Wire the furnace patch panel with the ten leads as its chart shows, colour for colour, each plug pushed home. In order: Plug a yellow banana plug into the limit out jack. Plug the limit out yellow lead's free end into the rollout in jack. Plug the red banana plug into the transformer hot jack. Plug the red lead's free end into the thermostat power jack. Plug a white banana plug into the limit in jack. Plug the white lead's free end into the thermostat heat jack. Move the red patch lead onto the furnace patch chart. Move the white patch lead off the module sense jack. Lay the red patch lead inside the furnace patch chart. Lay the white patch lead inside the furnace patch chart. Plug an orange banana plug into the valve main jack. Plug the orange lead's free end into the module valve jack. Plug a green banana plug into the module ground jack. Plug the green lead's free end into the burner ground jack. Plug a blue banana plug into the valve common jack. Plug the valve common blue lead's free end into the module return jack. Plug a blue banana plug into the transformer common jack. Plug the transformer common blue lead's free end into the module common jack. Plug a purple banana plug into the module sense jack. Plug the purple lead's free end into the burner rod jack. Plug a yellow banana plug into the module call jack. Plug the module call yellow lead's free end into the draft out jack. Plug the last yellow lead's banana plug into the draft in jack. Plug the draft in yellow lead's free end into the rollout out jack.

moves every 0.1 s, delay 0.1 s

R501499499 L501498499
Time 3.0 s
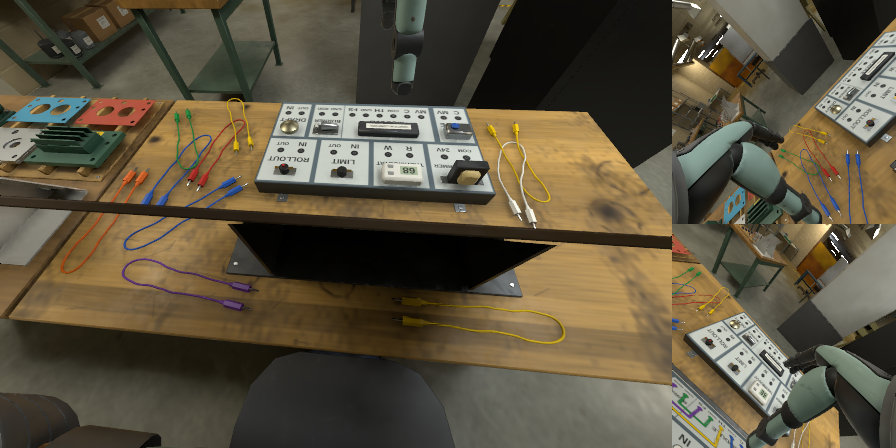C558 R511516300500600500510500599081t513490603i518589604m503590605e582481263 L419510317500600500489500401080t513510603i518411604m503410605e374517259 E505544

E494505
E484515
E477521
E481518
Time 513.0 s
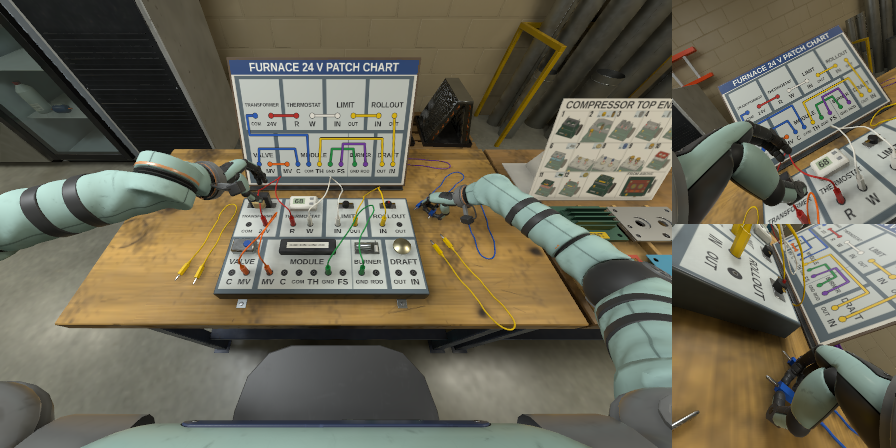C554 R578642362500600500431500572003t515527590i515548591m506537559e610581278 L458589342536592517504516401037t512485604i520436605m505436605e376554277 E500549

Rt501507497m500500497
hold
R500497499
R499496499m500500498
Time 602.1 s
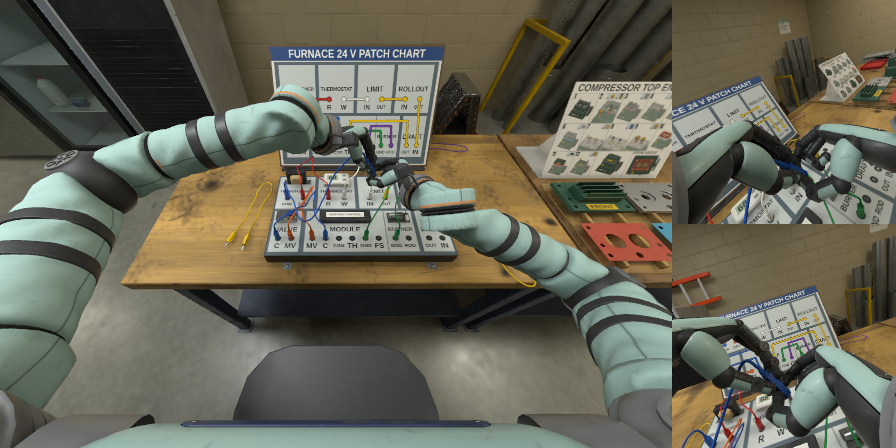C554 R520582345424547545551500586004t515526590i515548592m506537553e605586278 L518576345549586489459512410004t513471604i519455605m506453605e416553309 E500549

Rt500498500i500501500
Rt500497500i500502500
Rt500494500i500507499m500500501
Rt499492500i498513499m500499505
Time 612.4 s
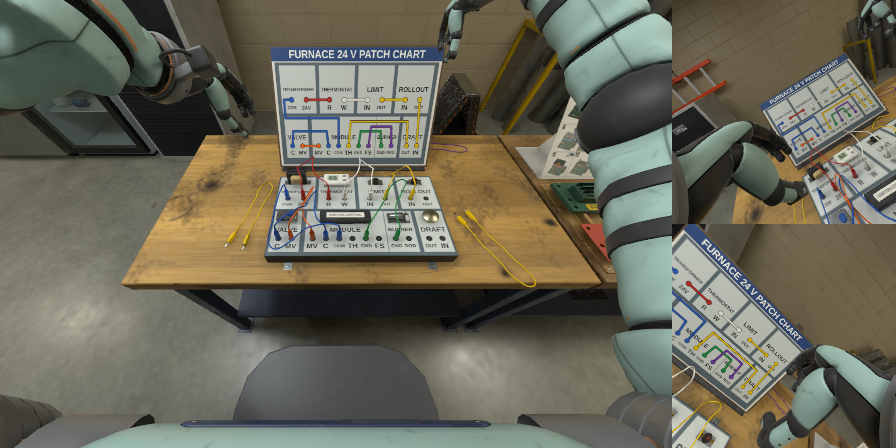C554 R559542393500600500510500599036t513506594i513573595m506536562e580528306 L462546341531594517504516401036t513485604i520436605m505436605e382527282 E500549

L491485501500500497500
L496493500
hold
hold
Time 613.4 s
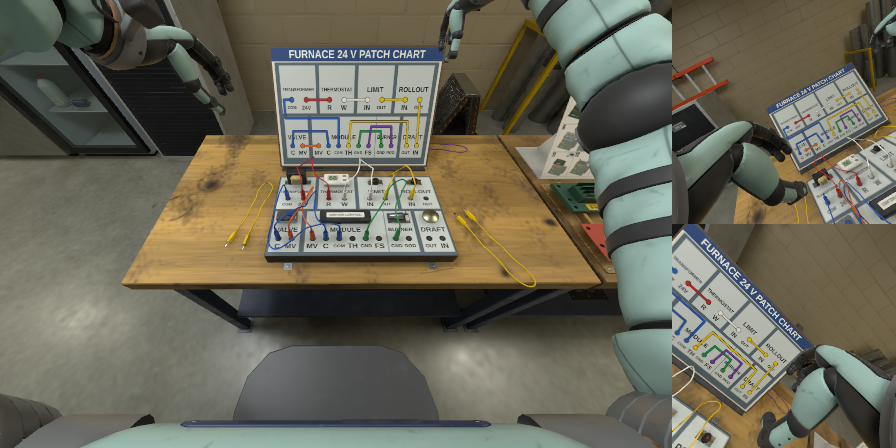C554 R559542393500600500510500599036t513506594i513573595m506536562e580528306 L457539342535592517505516401036t513485604i520436605m505436605e379526278 E500549

hold
hold
B501498500
B505491500
L502498499 B511480500
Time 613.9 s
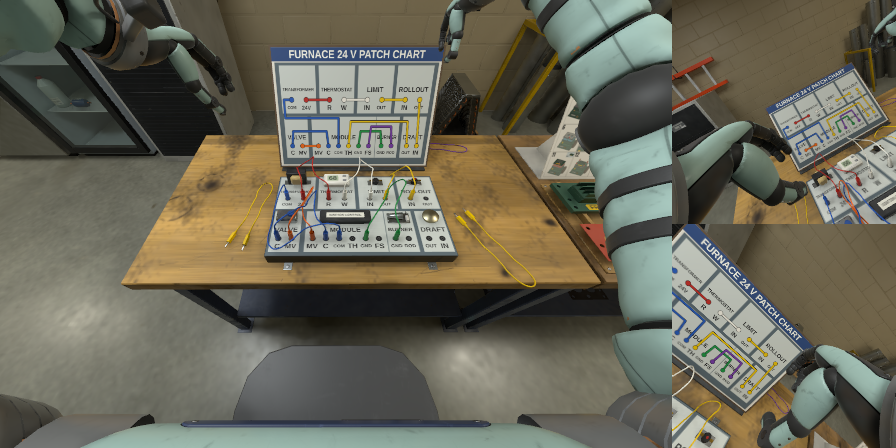C554 R559542393500600500510500599036t513506594i513573595m506536562e581528306 L457539342536592517505516401036t513485604i520436605m505436605e380526278 E500549

B516470500
B521462500
B525455499
B528449499
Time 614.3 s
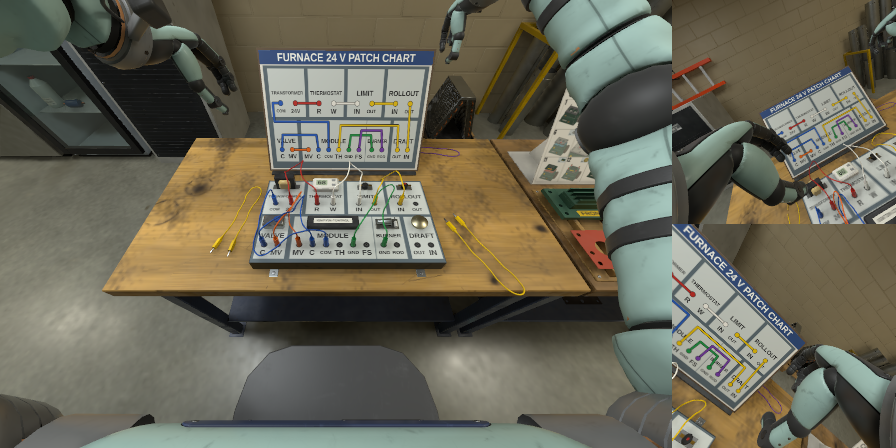C553 R560542393500600500510500599036t513506594i513573595m506536562e582529307 L458539342536592517505516401036t513485604i520436605m505436605e382526280 E500549

B530445500
B531444500
B530446499
B528448499
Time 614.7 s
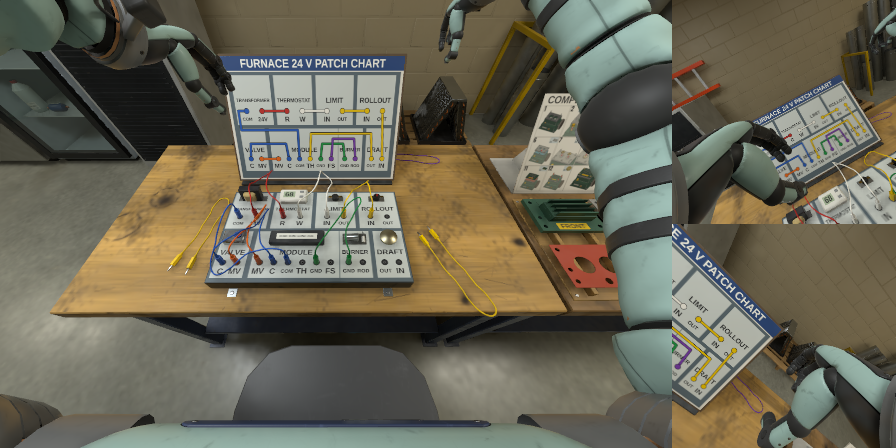C554 R559543393500600500510500599036t513506594i513573595m506536562e580528306 L457539342535592517505516401036t513485604i520436605m505436605e379526278 E500549

B526452499
B523459500
B518467500
B513476500
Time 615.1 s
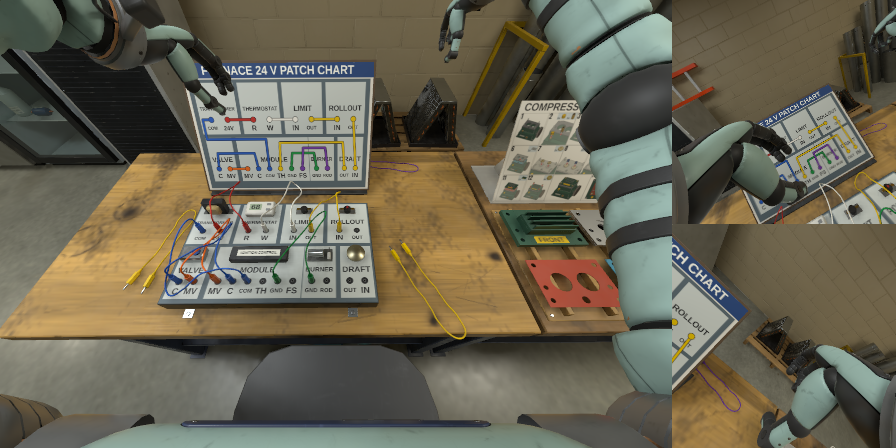C554 R559543393499600499510501599036t513506594i513573595m506536562e579528305 L457539341535592516505516401036t513485604i520436605m505436605e378526277 E500549

B508486500
hold
hold
hold
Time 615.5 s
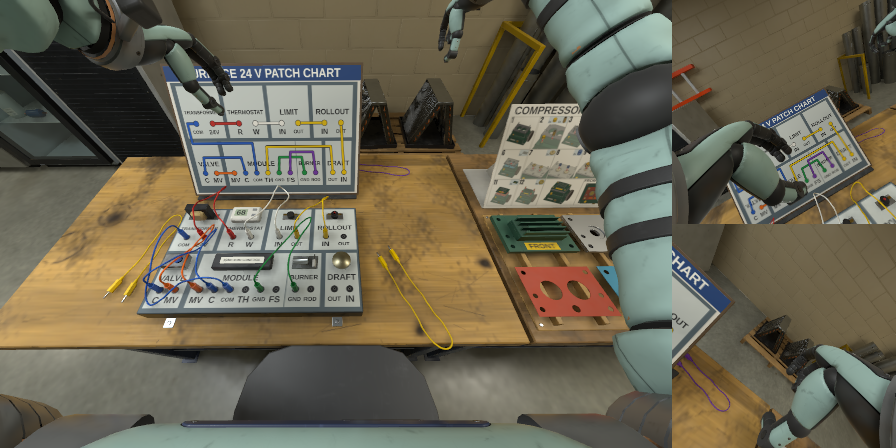C554 R559543392499600499510501599036t513506594i513573595m506536562e579528305 L457539341535592516505516401036t513485604i520436605m505436605e378525277 E500549

hold
hold
hold
hold
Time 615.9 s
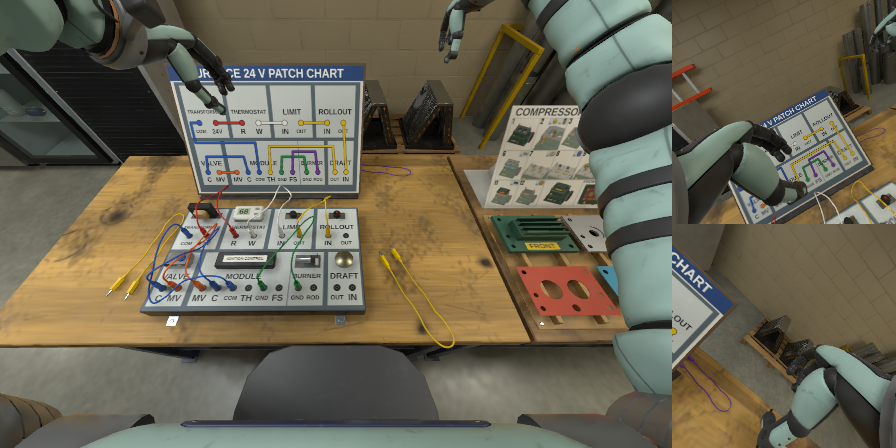C553 R559542393500600500510500599036t513506594i513573595m506536562e581528306 L457539342536592517505516401036t513485604i520436605m505436605e380526278 E500549

hold
hold
R500499498 L500500498
R501504499e497507503 L501504500e501505503
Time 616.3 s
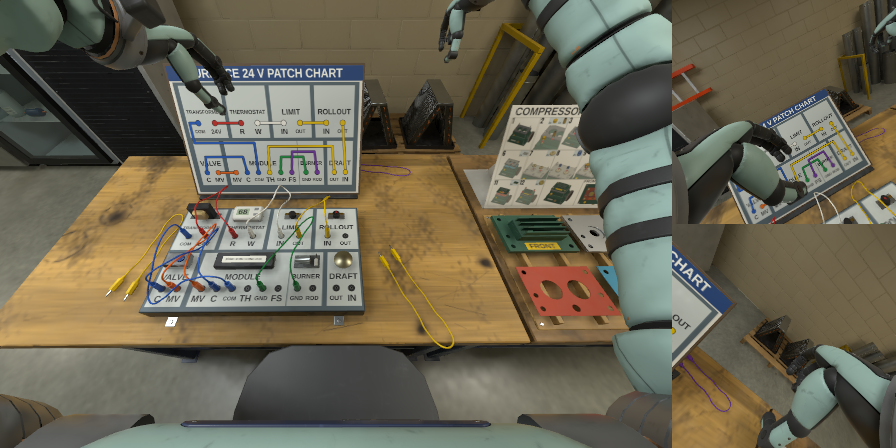C554 R559542393500600500510500599036t513506594i513573595m506536562e580528306 L457539341535592517505516401036t513485604i520436605m505436605e379526278 E500549

R501511499e498516505 L501509501e501511503
R500516500e500522506 L501515501e500516504
R500520500499500500500e502525506 L500519500499500500500e499519504
R500524499e504529507 L500523500e499522505
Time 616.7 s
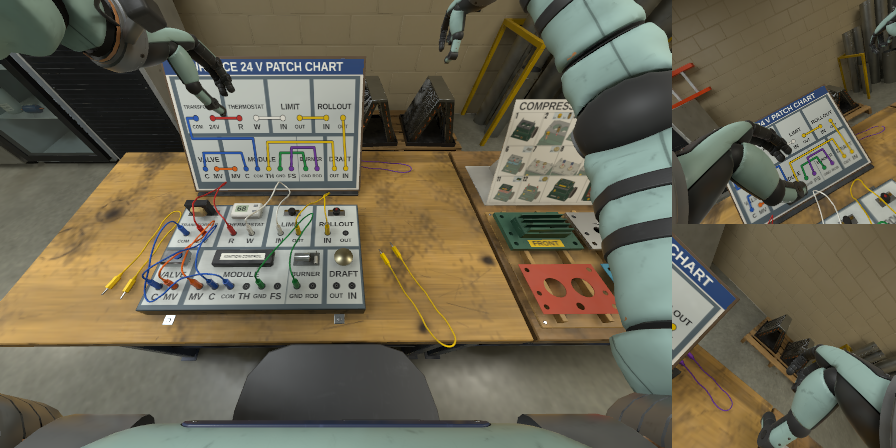C554 R559544392500600500510500599036t513506594i513573595m506536562e581531306 L457540341535592516505516401036t513485604i520436605m505436605e379526278 E500549

R500524499e505532507 L500524499e498524505
R501521499e504529507 L501521498e499523506
R501519498e504526507 L501518499e499522506
R500518498e504525507 L500517499e499521506
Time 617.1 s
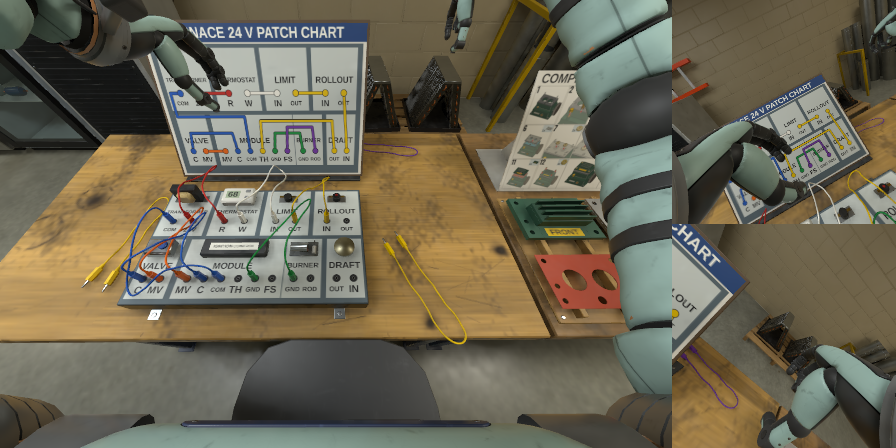C557 R559544387500600499510501599036t513506594i513573595m506536562e584533303 L457540335535592516505515401036t513485604i520436605m505436605e378524273 E500549

R500521498e504528508 L500520499e499523506
R500520499e503527508 L500520499e499523507
R501519499e503525507 L501519499e499522507
R501516498e503521507 L501516499e500519506
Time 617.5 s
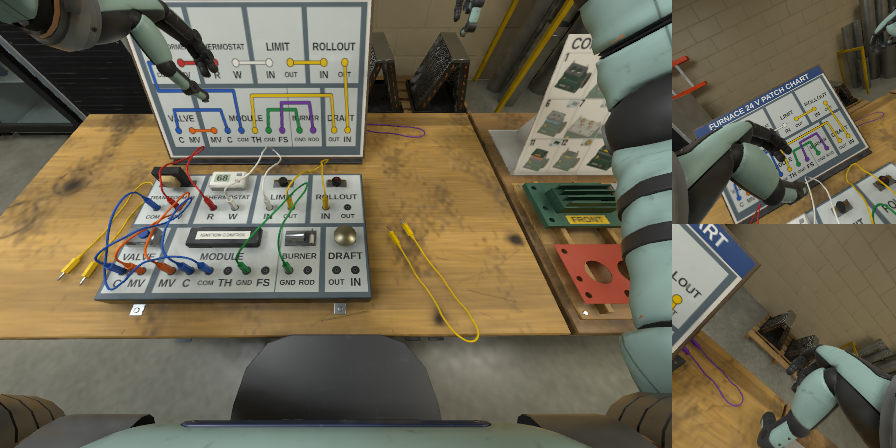C560 R559542381500600499510501599036t513506594i513573595m506536562e586534300 L457538330535592516505515401036t513485604i520436605m505436605e377523269 E500549

R500515498e503520507 L501514498e500519506
R500517498e503523508 L500517498e500522507
R500518499e503524508 L500519499e499523507
R501516499e503522508 L500517500e500521508
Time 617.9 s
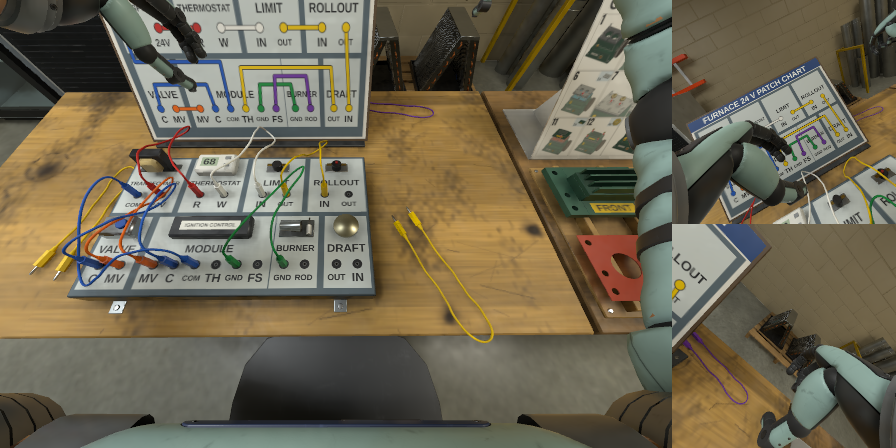C562 R559540375500600499510501599036t513506594i513573595m506536562e589533297 L457536324535592516505515401036t513485604i520436605m505436605e376521266 E500549

R500515498e503521507 L501515499e500520507
R500515498e504520507 L501515498e500520507
R501516498e505521508 L500516497e500523508
R501517498e505523508 L500518498e500526509
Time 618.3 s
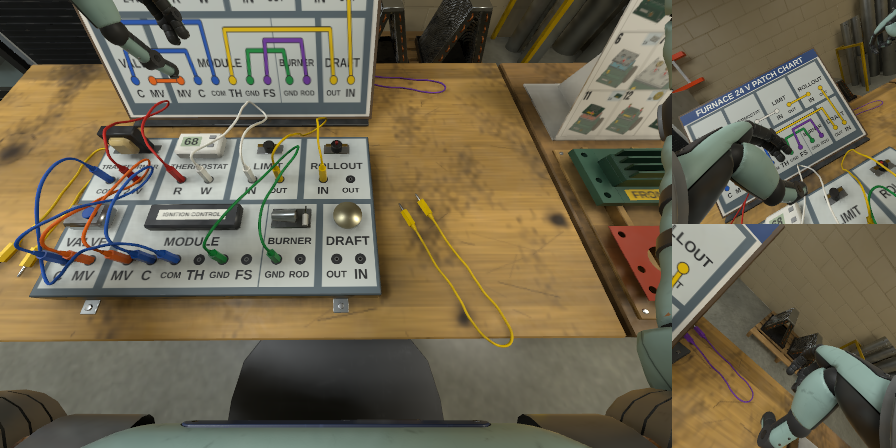C566 R559537369500600499510501599036t513506594i513573595m506536562e592531293 L457532318535592516505515401036t513485604i520436605m505436605e376518261 E500549

R500516498e505521508 L501517498e500525509
R500511497e505518507 L500512497e500524510
R500505496e503512506 L500506497e501520509
R500499495501500500500e502504502 L501501497501500500500e501510506
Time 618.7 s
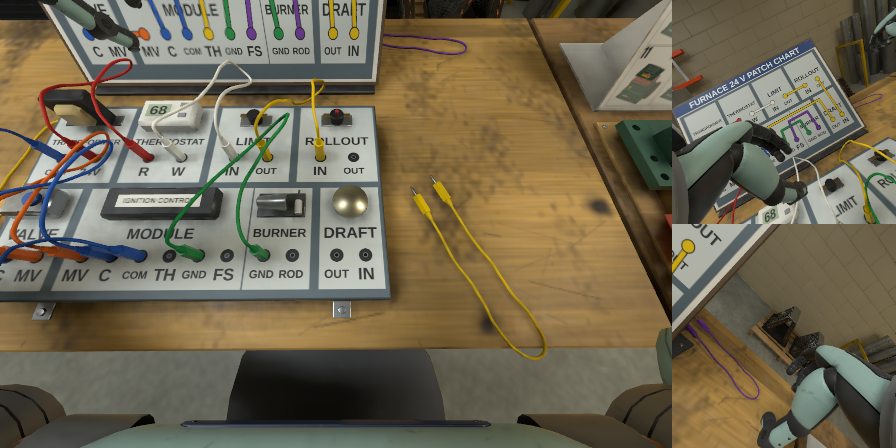C570 R559530360500600499510501599036t513506594i513573595m506536562e595525288 L457526309535592516505515401036t513485604i520436605m505436605e375514256 E500549

R500496496e501499499 L501498496
hold
hold
hold
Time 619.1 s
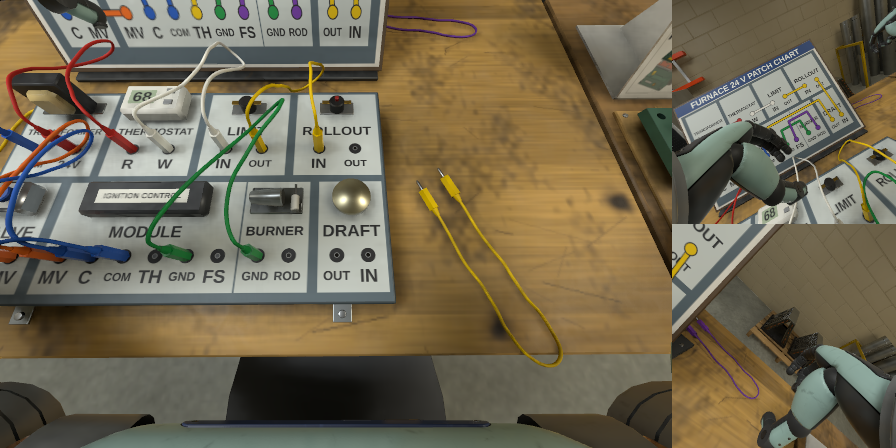C571 R558525357500600500510500599036t513506594i513573595m506536562e596522286 L457522306535592517505516401036t513485604i520436605m505436605e375513255 E500549

hold
Re500498499
Re504487494
Re506481491
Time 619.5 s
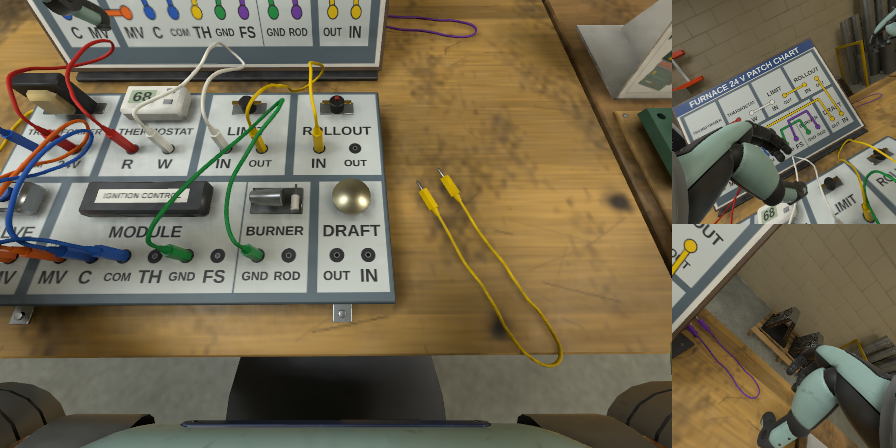C571 R558526358500600499510501599036t513506594i513573595m506536562e596521285 L457523306535592516505516401036t513485604i520436605m505436605e375513255 E500549

Re504482492 L500499499
Re503482492
Re502482492
Re500485494 Le500499500
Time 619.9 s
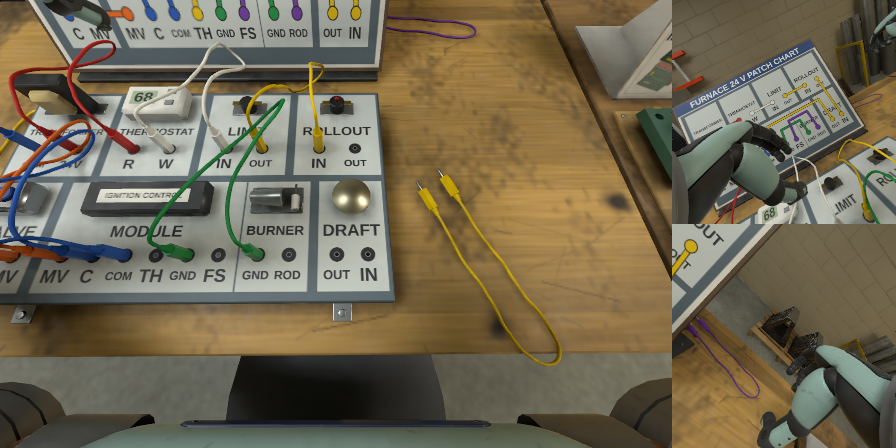C571 R558526358500600500510500599036t513506594i513573595m506536562e599512281 L457523307535592517505516401036t513485604i520436605m505436605e375513255 E500549

hold
hold
R501499500
hold
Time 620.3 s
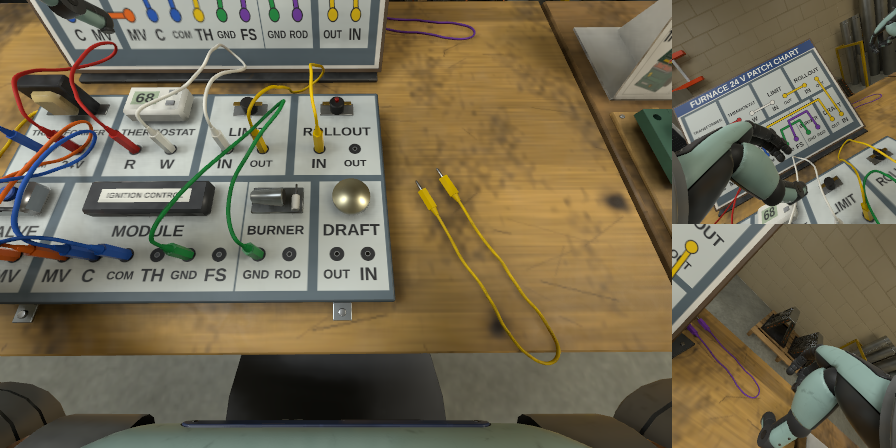C571 R558527358500600500510500599036t513506594i513573595m506536562e599508279 L457523307535592517505516401036t513485604i520436605m505436605e375513255 E500549

Ri500500499
R500505501t500506496i500494496
R500515505500501500500t501511496i501489496
R500526511500502500500i501489497
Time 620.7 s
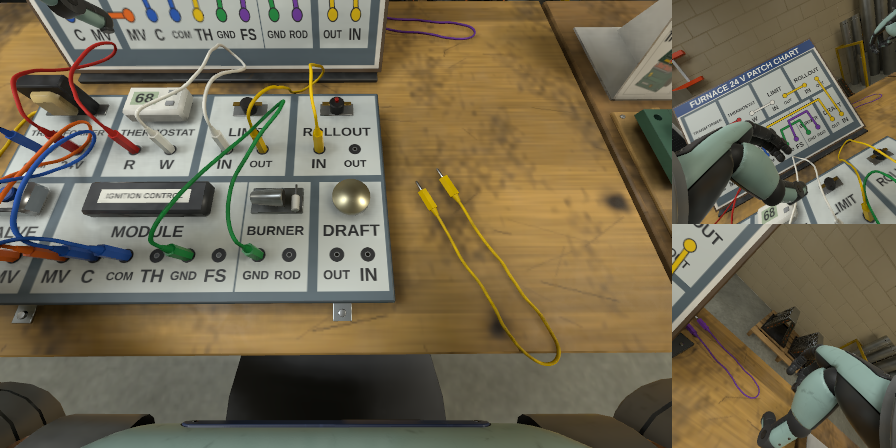C571 R559528358500600499510501599034t513507594i513571594m506536562e599509279 L457523307535592517505516401036t513485604i520436605m505436605e375513255 E500549

R500537516501502500500t501510498i501491499
R500543519501503500500t501509500
R501543519501503500500i501495500
R500541518501503501500t500499500i500499500
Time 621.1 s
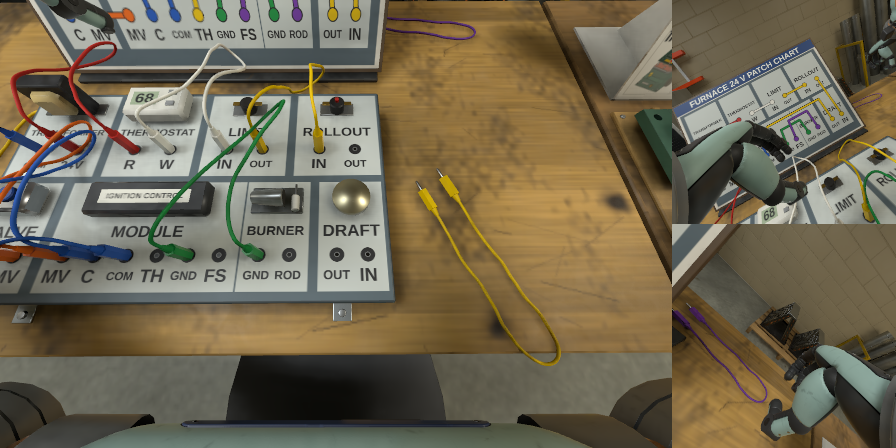C571 R559544365500600500514500599016t514519590i514559591m506536562e598516283 L457523307535592517505516401036t513485604i520436605m505436605e375513255 E500549

R500539516501503500500t499497499i500496499m500500499
R500535512500502500500t500499499i500498500m500500501
R500528507t500503500
R501522503501501500500t500499500e497510504
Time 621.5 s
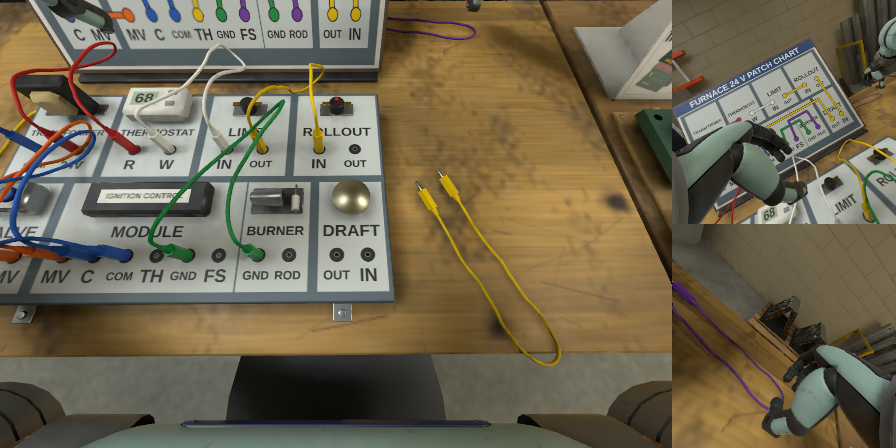C571 R559561373500600499518501598014t514520590i514556591m506536561e595525287 L457523307535592517505516401036t513485604i520436605m505436605e375513255 E500549

R500517501t500502499i500497499m500500499e498507502
R500515499t500502500i500500501m500501500
R500514499t500502500i500498500
R500513498t501504499i501496499m500500498
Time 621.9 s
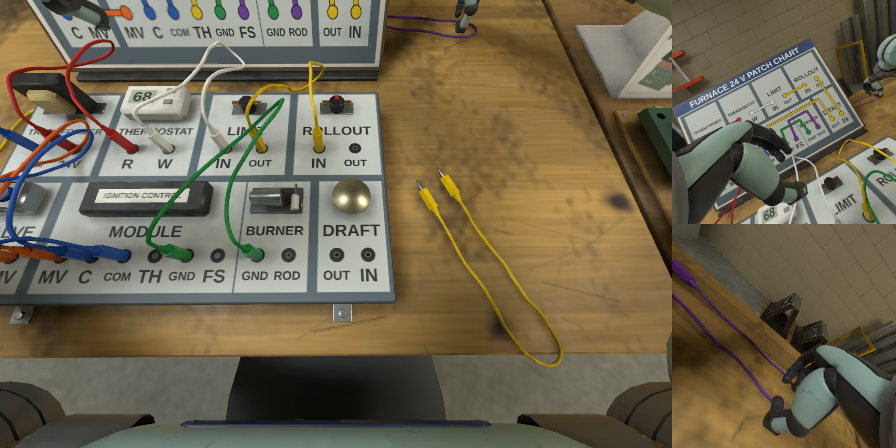C571 R559570374500600500519500598011t514522590i515554591m506536562e595528287 L457523306535592517505516401036t513485604i520436605m505436605e375513255 E500549

R500509499t500501500i500501500m499500500
R500505499m500500501
Rt500499501
hold
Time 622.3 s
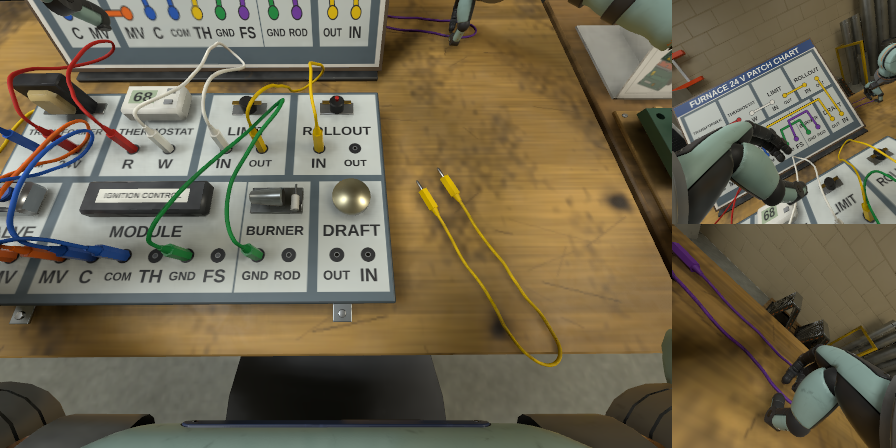C571 R559575374500600500519500598009t514524590i515554591m505537562e595530287 L457523307535592517505516401036t513485604i520436605m505436605e375513255 E500549

Rt500503500i500497500
Rt500505500i500495500
hold
Ri500495500
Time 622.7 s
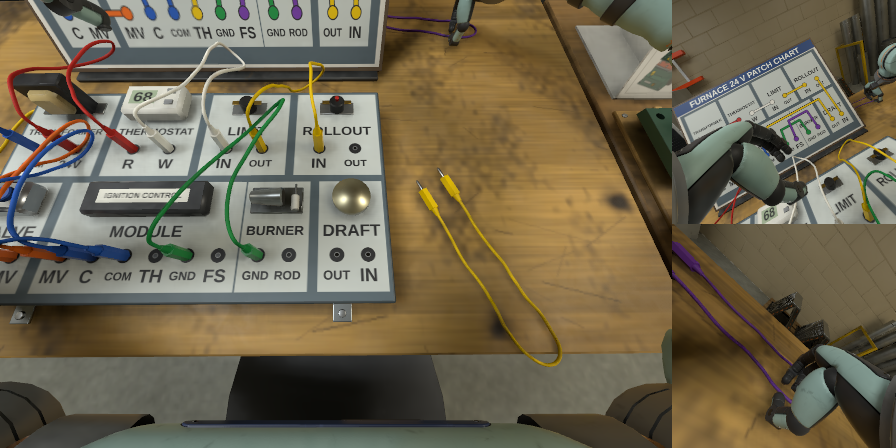C571 R559575374500600500519500598005t514527590i515552591m506537563e595530287 L457523307535592517505516401036t513485604i520436605m505436605e375513255 E500549

Ri500495500
hold
Rt500502500i500495500
Rt500503500i500495500
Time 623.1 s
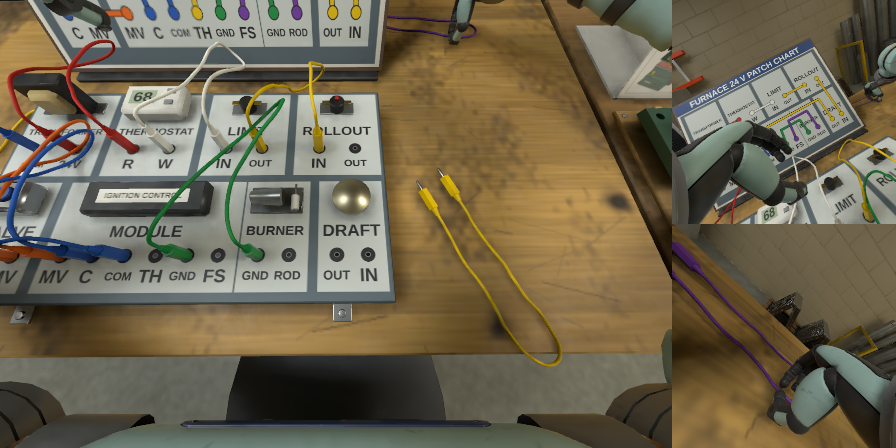C571 R559575374500600500519500598000t514529590i515547592m506537563e595530287 L457523307535592517505516401036t513485604i520436605m505436605e375513255 E500549

Rt500504500
Rt500504500i500497500
Rt500504500i501495499
Rt500505499i501495498
Rt500501499i500497498
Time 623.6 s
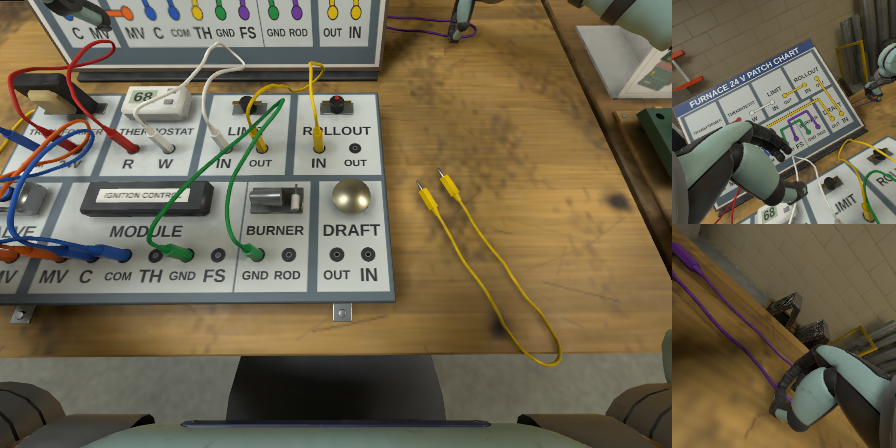C571 R559575374500600500519500598000t514532592i516543593m506537563e595530288 L457523307535592517505516401036t513485604i520436605m505436605e375513255 E500549

Rt501504497i501496497m500500499
Rt501507496i502493495m500500497
R501499498t501509496i502492495
R502499498m500500497
R504499497m500500497
R506499495
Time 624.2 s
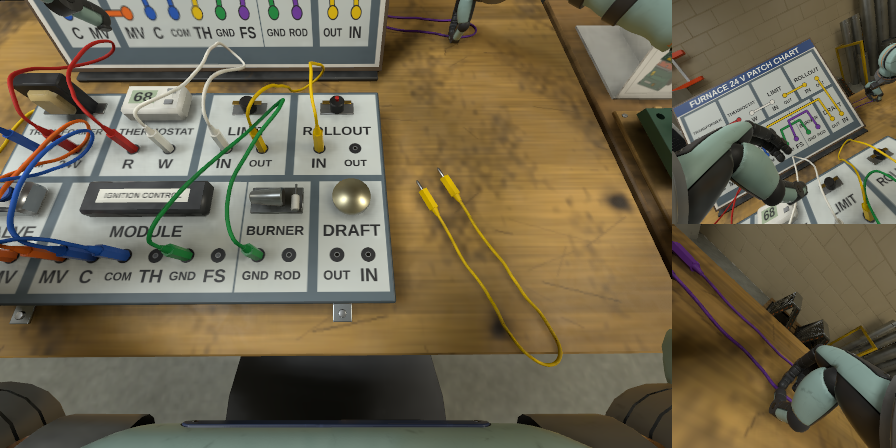C571 R559575374500600500519500598000t515532591i516543592m506537560e596530287 L457523307535592517505516401036t513485604i520436605m505436605e375513255 E500549

R509499494m500500497
R513499492
R515498489m500500497
R519498485
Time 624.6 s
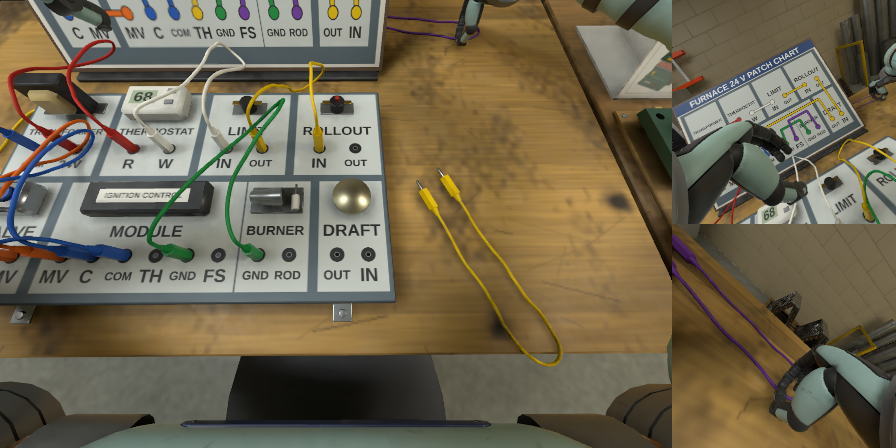C571 R563575372500600500519500598000t514532591i516543592m506537557e599530285 L457523307536592516505516401036t513485604i520436605m505436605e375513255 E500549

R522498483t501508495m500500498
R524498481m500500498
R525498479m500501498
R523498477
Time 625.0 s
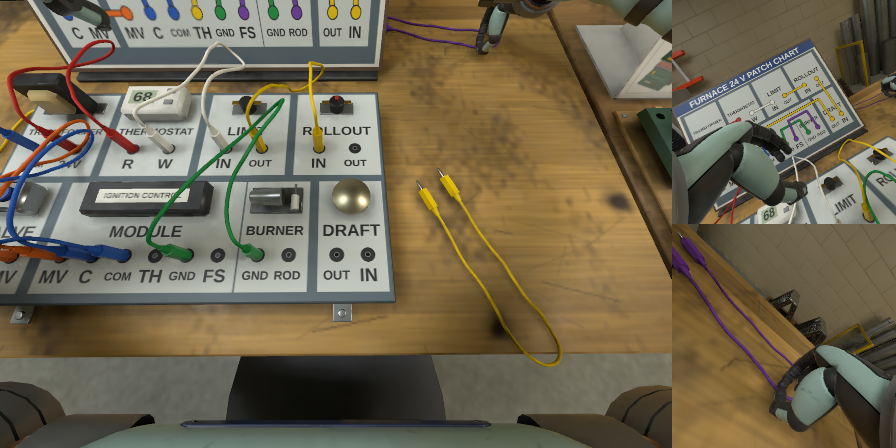C571 R572575364500600501519499598000t514532591i516543592m506537554e608529277 L457523307536592516505516401036t513485604i520436605m505436605e375513255 E500549

R520497476
R516498473
R512498469
R509499467
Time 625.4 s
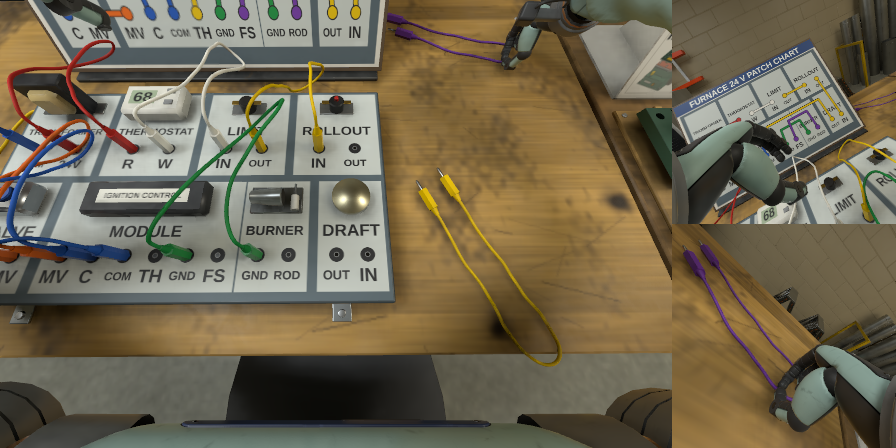C571 R581574354500600501519499598000t514532591i516543592m506538553e617527267 L457523307535592516505516401036t513485604i520436605m505436605e375513255 E500549

R506499466
R505499465
R506499465
R506499465
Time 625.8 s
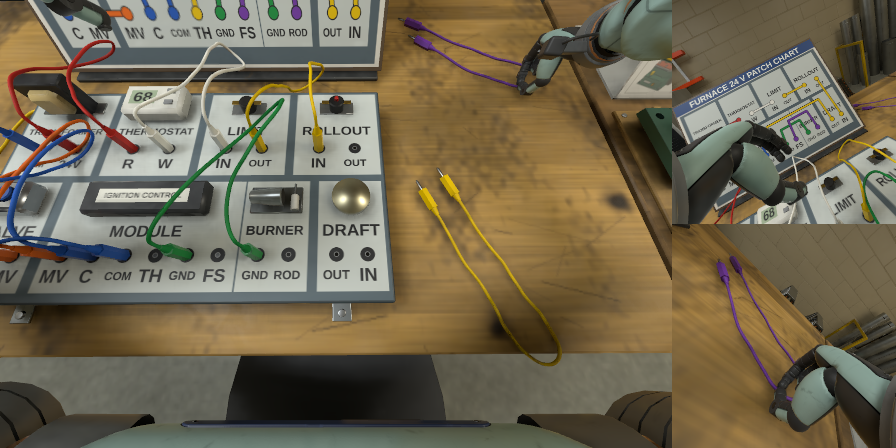C571 R584575339500600501519499598000t514532591i516543592m506538553e624524255 L457523307535592516505516401036t513485604i520436605m505436605e375513255 E500549

R505499465
R505498465
R506498465
R505499465
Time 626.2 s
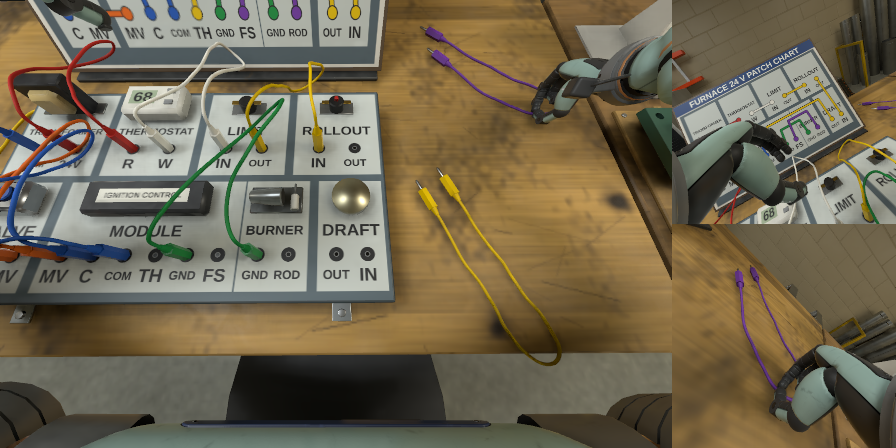C571 R586575323500600501519499598000t514532591i516543592m506538553e628519241 L457523307535592516505516401036t513485604i520436605m505436605e375513255 E500549

R505499466
R505499469
R504499474
R503499482
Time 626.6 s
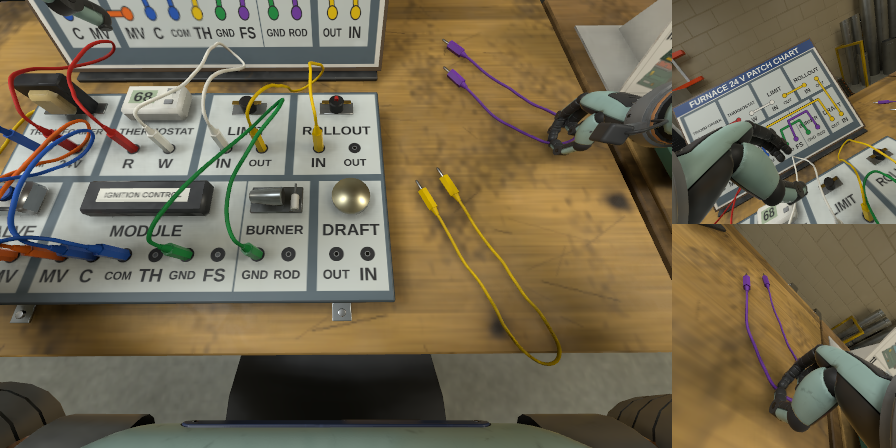C571 R588575309500600501519499598000t514532591i516543592m506538553e629514227 L457523307535592516505516401036t513485604i520436605m505436605e375513255 E500549

R502499489
hold
hold
hold
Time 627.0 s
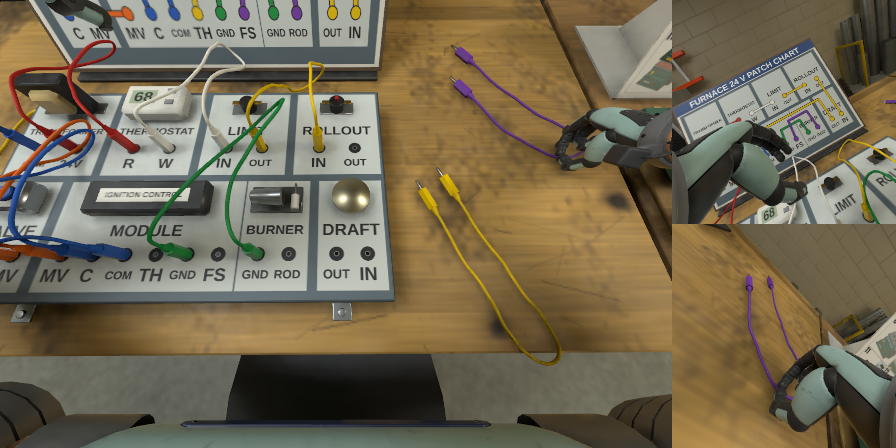C571 R589575304500600500519500598000t514532591i516543592m506538553e628512222 L457523307535592517505516401036t513485604i520436605m505436605e375513255 E500549

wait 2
Rt501505497i501496496m500500501
Rt500498499i499504499m500499504
Rt500491501i499512500m499499506
Rt500490500i499513500m499499508
Ri499510500
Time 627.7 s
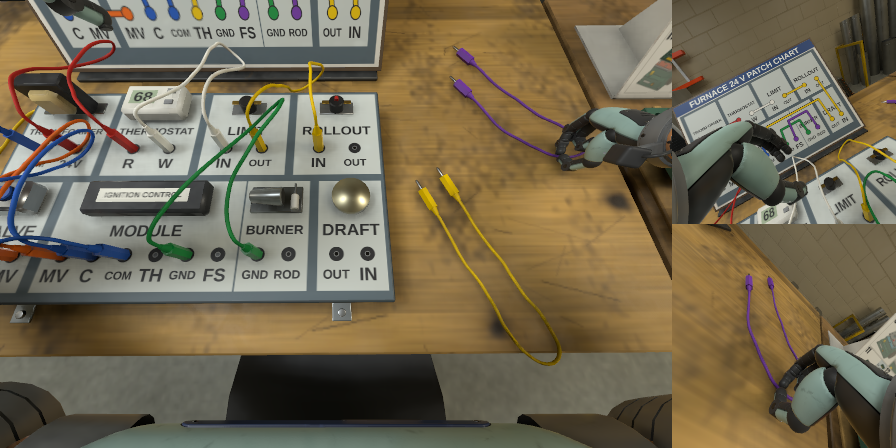C571 R589575304500600500519500598000t514530590i515547591m506537556e628512222 L457523307535592516505516401036t513485604i520436605m505436605e375513255 E500549

Rt500495500i499505500m500500504
Rt500498500
Ri499500500
R500496499
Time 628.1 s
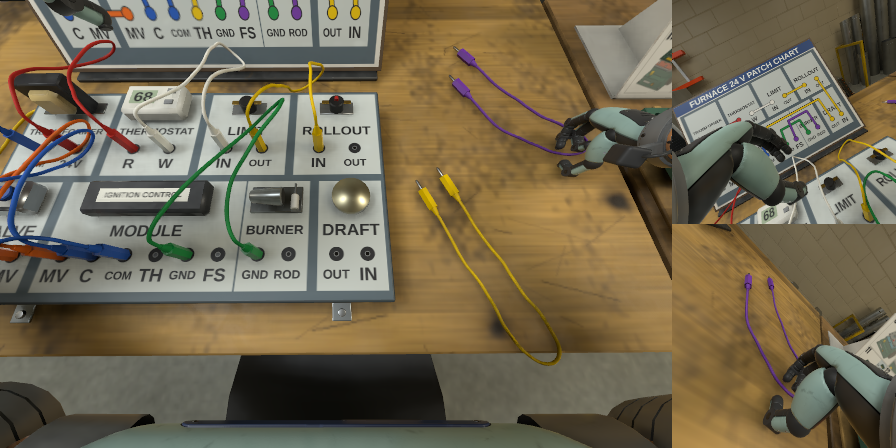C571 R589575304500600500519500598012t514522591i514557592m505537562e628512222 L457523307535592517505516401036t513485604i520436605m505436605e375513255 E500549

R500494499i500499500
R499489500
R498482503t500498500i500502500
R496475509t499493500i499507500
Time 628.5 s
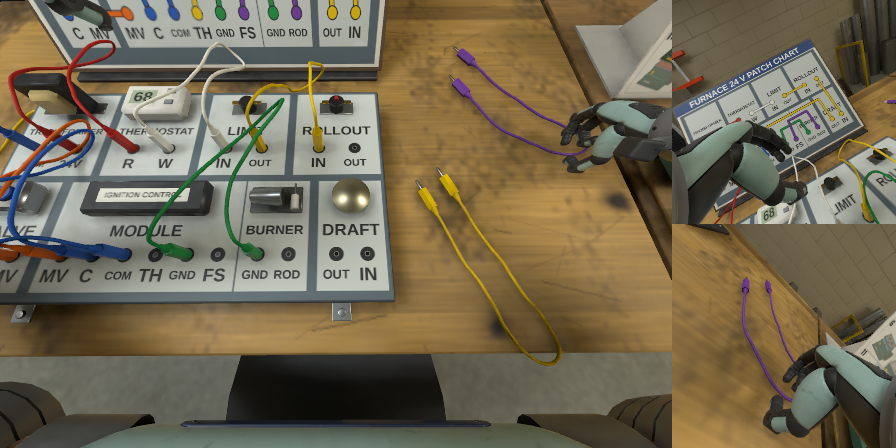C571 R589572304500600500519500598012t514522591i514556592m505537562e628512221 L457523307535592517505516401036t513485604i520436605m505436605e375513255 E500549

R494470515499499500500t498488501i498513500
R492466521t499486504i499514504
R490462526
R489460528t500494502
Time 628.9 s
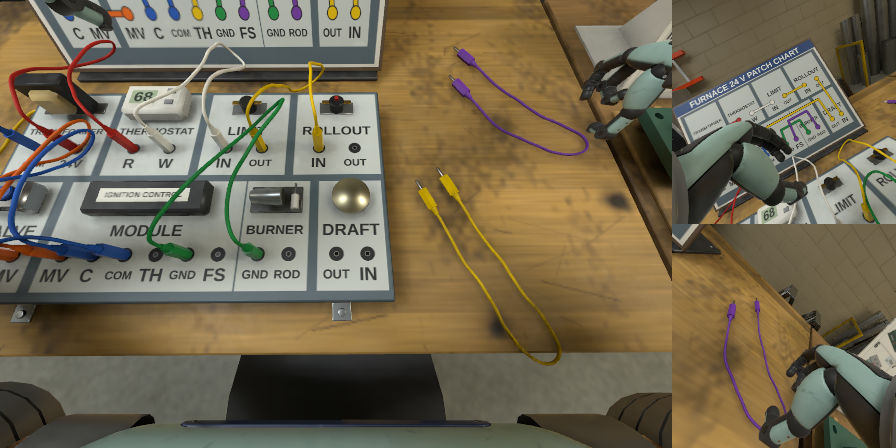C571 R586558312500600499518501598031t513509593i513570594m505537562e628513228 L457523307535592517505516401036t513485604i520436605m505436605e375513255 E500549

R488460529e492503541
R488460529e488499541
R488460529e485497540
R490464527
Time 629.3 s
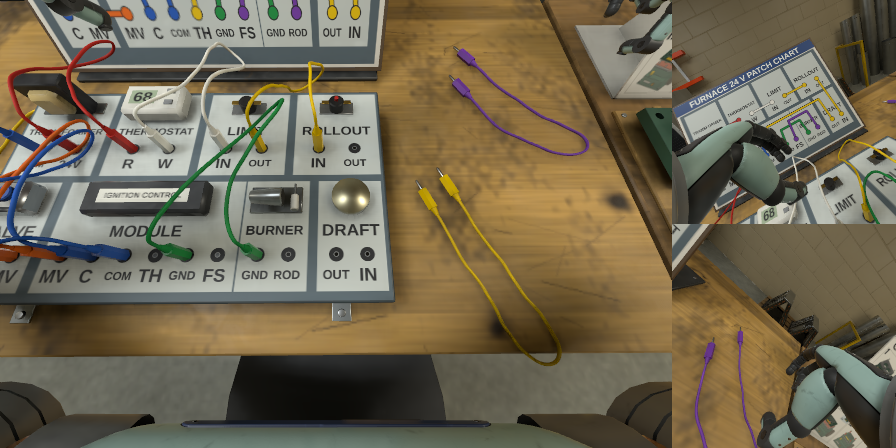C571 R581541326500600499518501598036t513506594i513573596m505537562e625514245 L457523307535592517505516401036t513485604i520436605m505436605e375513255 E500549

R491468524
R493476517
R496485509
R498492503
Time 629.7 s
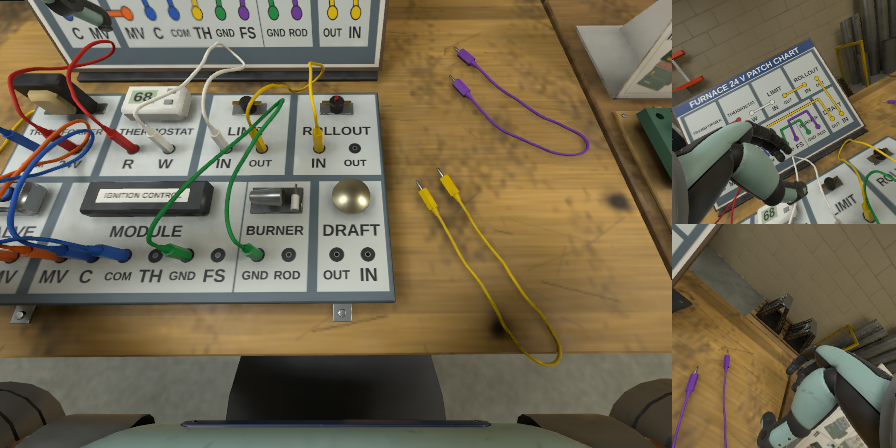C571 R578529335500600499518502598036t513506594i513573596m505537562e619512258 L457523307535592517505516401036t513485604i520436605m505436605e375513255 E500549

hold
R500498499
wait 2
R500499499
hold
R500499500
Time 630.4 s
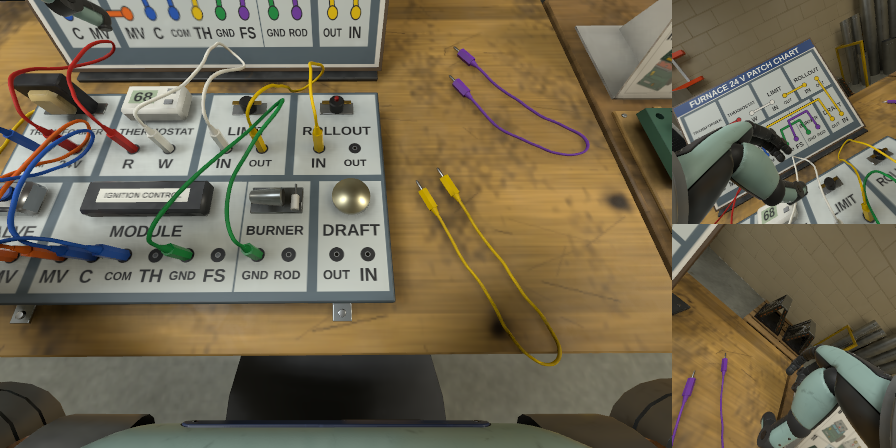C571 R578528336500600499518501598036t513506594i513573596m505537562e618512260 L457523307535592517505516401036t513485604i520436605m505436605e375513255 E500549

hold
hold
hold
R499498499500502500500
R497498499501505500500
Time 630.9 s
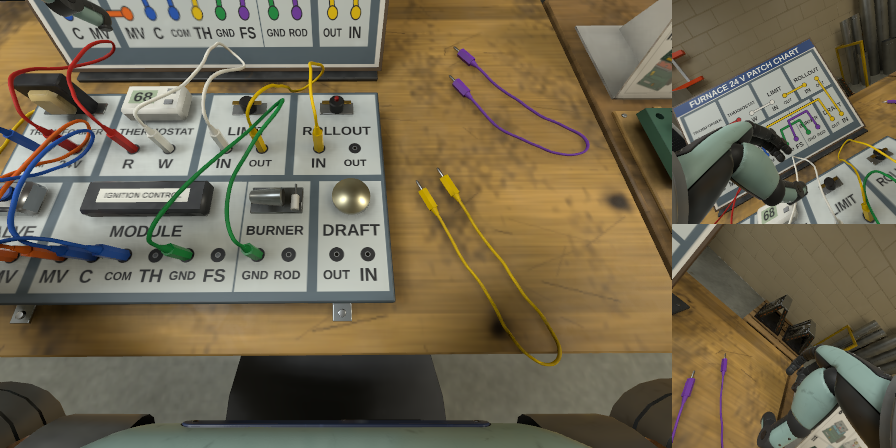C571 R578528336500600499518501598036t513506594i513573596m505537562e618512260 L457523307535592517505516401036t513485604i520436605m505436605e375513255 E500549

R493498500501508500500
R489497500500511500500
R487497500500514499500
R486497500501516499500
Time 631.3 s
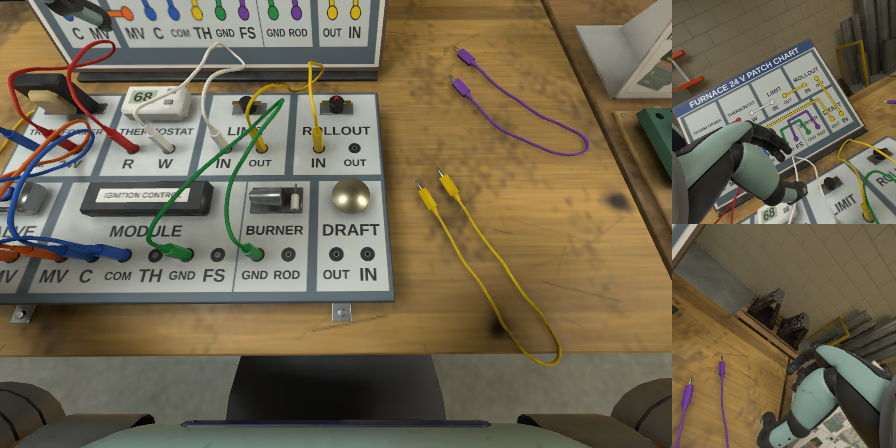C571 R575528337500600500530500595036t513506594i513573596m505537562e615510263 L457523307535592517505516401036t513485604i520436605m505436605e375513255 E500549

R485498501500517500500
R485498501500517500500
R486498500500516500500
R486497500500516500500
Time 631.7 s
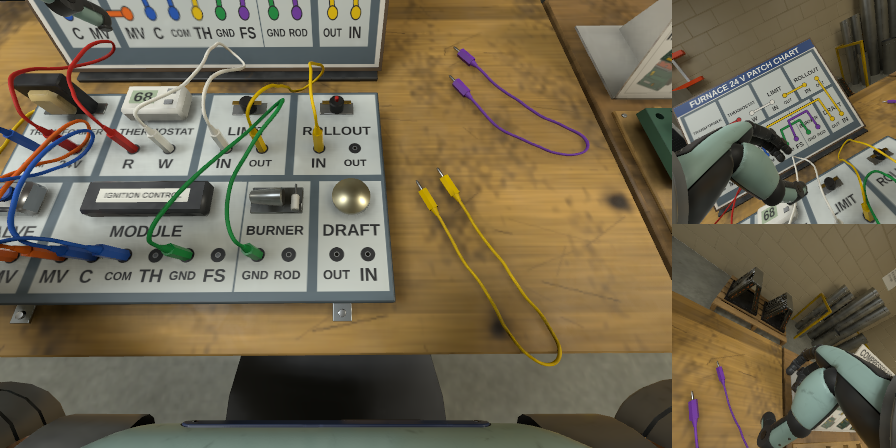C571 R569527338500600500553500585036t513506594i513573596m505537562e609506269 L457523307535592517505516401036t513485604i520436605m505436605e375513255 E500549

R485497500500517500500
R485498500501517500500
R486498501501517500500
R486497501500516500500
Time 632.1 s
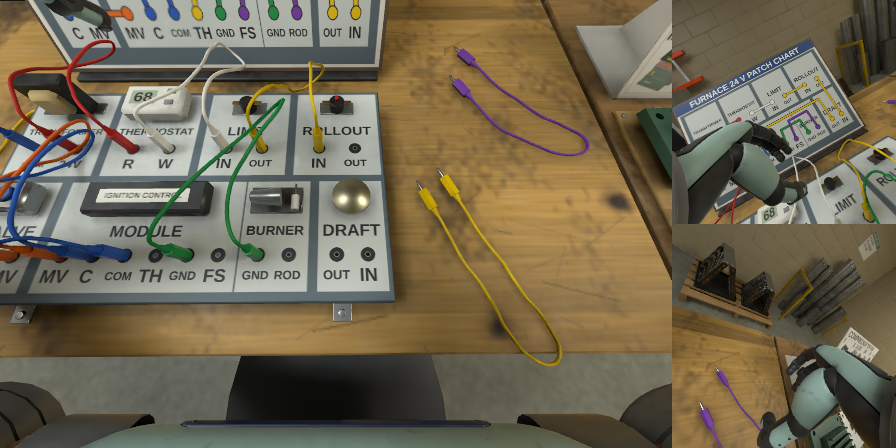C571 R562527339500600500573500568036t513506594i513573596m505537562e600499273 L457523307535592517505516401036t513485604i520436605m505436605e375513255 E500549

R488497500500515500500e474481504
R490497499500513500500e476481501
R493497499501509500500e482488502
R496498499501505500500e488494502
